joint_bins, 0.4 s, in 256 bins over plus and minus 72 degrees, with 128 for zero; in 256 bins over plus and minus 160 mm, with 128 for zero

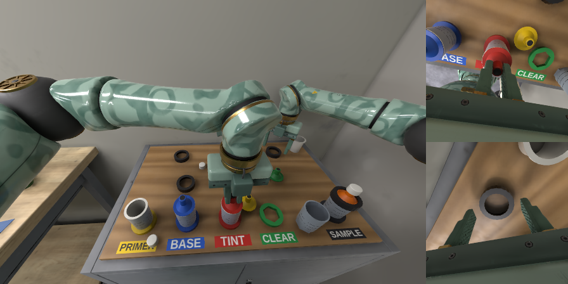R joints 107 38 -100 71 -115 104 -141, 606 -281 51, 0 1 -100, -64 -77 -1, 74. L joints 114 3 -89 105 -110 107 -112, 356 -61 117, 0 0 -100, 1 -100 0, 16. Torso joints 271. Base. Camera 179 -4 419, 79 -4 -62, -6 -100 0

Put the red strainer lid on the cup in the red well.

128 128 128 128 128 128 128 172 129 128 129 128 129 129 128 78 128 128 128 128
